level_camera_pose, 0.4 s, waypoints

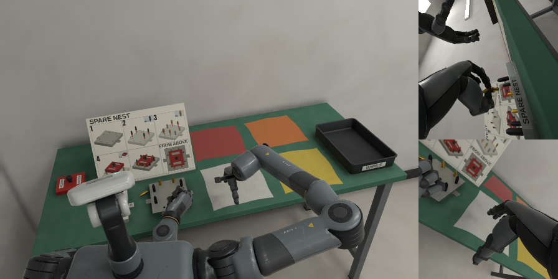R 39 857 888, 0 100 0, -19 0 98, 96, tips 17 -13 122, 29 106 123, 6 107 125, -18 107 121. L -175 882 909, -40 18 90, -84 32 -43, 0, tips 18 -33 107, 25 -55 109, 6 -44 65, -13 -42 58. Base. Camera 1778, -3 58 82, 100 6 0
R510714472500600500481500598096t500500500i500500500m500500500r500500500 L456720477460518590416532457000t500500500i500500500m500500500r500500500 B500500500

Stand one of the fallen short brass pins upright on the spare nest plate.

L456725477t501496499i500504498m500500501r500501501
